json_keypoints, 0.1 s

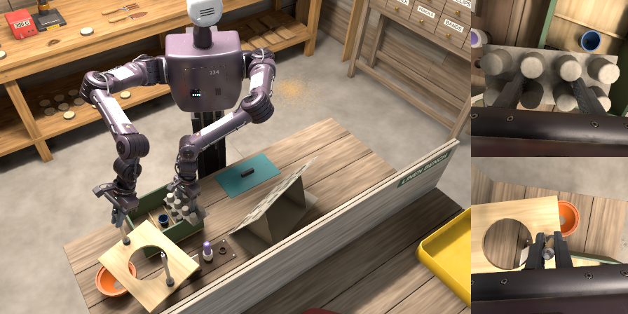R 654 -324 1127, 27 -32 -91, -76 -65 0, 12. L 436 -118 908, 11 -13 -99, -77 -64 0, 67. Base. Camera 1442 -12 2231, -68 7 -73, 10 99 -1
{"right": {"points": [620.7, -285.1, 1236.2, 665.5, -313.2, 1127.3, 641.6, -333.9, 1127.4]}, "left": {"points": [422.7, -102.0, 1026.2, 402.0, -146.2, 908.2, 469.0, -90.0, 907.8]}, "base": [0.0, 0.0, 0.000]}

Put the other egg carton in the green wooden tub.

{"right": {"points": [619.0, -283.5, 1238.4, 660.7, -314.5, 1129.8, 645.4, -327.7, 1129.6]}, "left": {"points": [422.1, -99.9, 1026.8, 401.8, -143.9, 908.8, 468.0, -88.4, 908.3]}, "base": [13.8, -22.0, -0.059]}
